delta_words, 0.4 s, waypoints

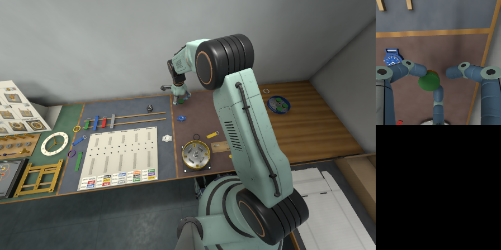R -51 646 512, -1 100 1, 42 -1 91, 35, tips 0 -29 133, 19 11 132, -22 13 133. Base. Head -6 63. Camera 1510, 0 89 46, 100 0 0

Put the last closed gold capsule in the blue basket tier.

R right 151 up 6 away 4 ccw 10 close 2t500501500i500500500m502498499 B500500500
